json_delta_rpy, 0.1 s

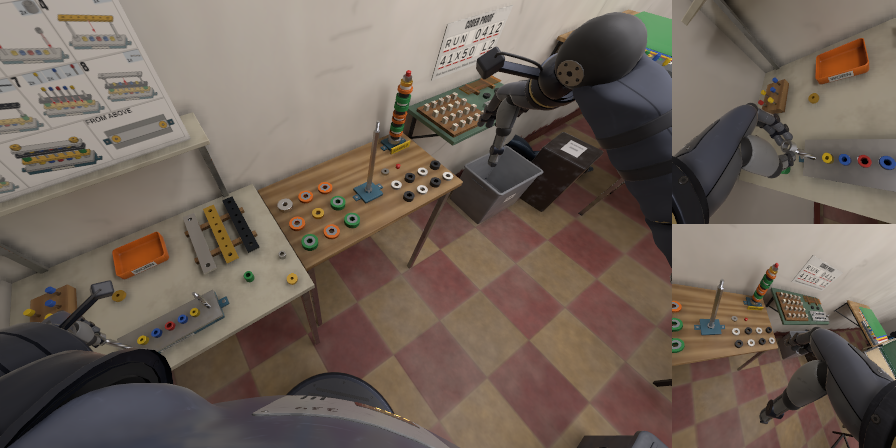R 600 -197 1188, 0 0 -100, 100 0 0, 96, tips 15 -12 123, 21 106 124, 4 106 125, -13 107 122, -28 104 102. L 158 518 936, 0 0 -100, -30 -95 0, 15, tips 15 -34 124, 23 -64 126, 6 -64 125, -11 -43 56, -22 -42 51. Base. Camera 121 13 1520, 57 10 -82, 18 -98 0

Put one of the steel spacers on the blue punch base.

{"left": {"position": {"x": -0.9, "y": 0.1, "z": -2.1}, "rotation": {"roll": 0.5, "pitch": -0.4, "yaw": 0.0}, "grip": 0.00}}
